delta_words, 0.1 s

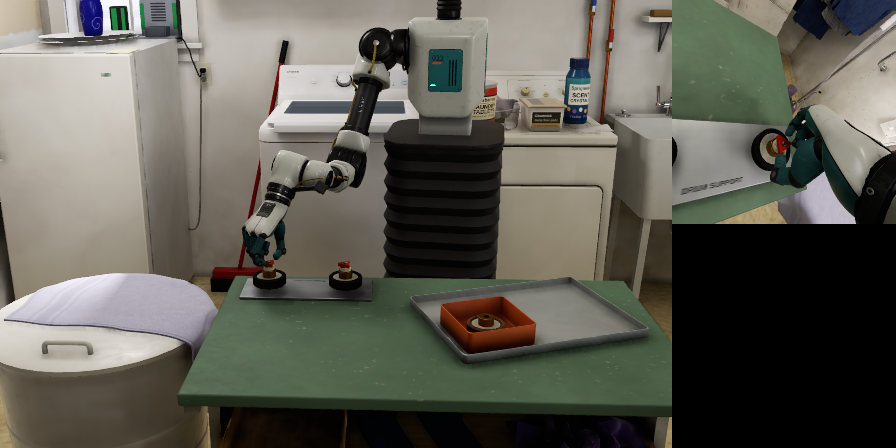R -155 612 1595, 0 100 0, -57 0 -83, 19, tips 17 23 106, 17 71 108, 7 43 75, -10 40 66, -21 39 60. Base. Camera 1494, 0 31 95, 100 1 0

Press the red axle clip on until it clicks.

R left 1 down 5 away 1 tipaway 0 close 1t500500500i500501500m500500500r500500500l501501500 B500500500
